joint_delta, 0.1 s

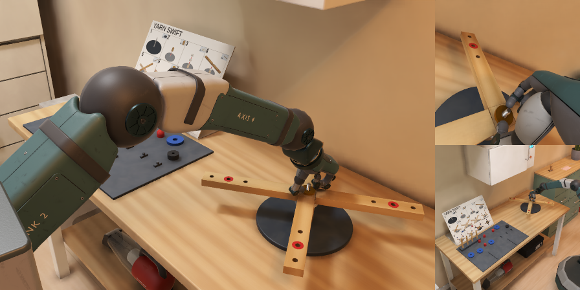R joints 86 49 70 25 21, 139 -723 89, 22 0 -98, -22 -97 -5, 17, tips 16 22 107, 18 62 109, 6 45 64. Torso joints 474. Base. Camera -381 -89 655, 70 -51 -49, -58 -81 1

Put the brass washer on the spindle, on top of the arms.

R500499501500500509t499493502i499511499m500500501 B500500500
